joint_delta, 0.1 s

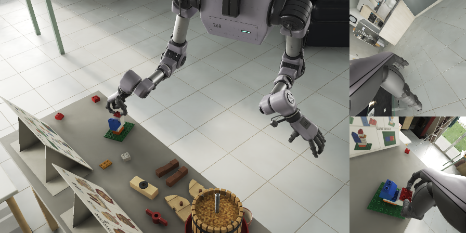R joints -8 15 107 -16 -98 94, 353 -430 87, 7 12 -99, -6 -99 -12, 15, tips 15 26 108, 23 67 109, 5 45 64, -12 42 58, -28 39 52. L joints -30 -1 125 -41 -94 69, 203 379 111, -18 7 -98, -23 -97 -3, 96, tips 15 12 123, 26 -105 124, 5 -106 125, -16 -106 122, -40 -102 103. Torso joints 496. Base. Camera 1364 515 1212, -64 -41 -65, -50 87 -5

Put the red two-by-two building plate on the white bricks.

R500497496497504501485t501504499i500497499m500499500r500499501l500499501
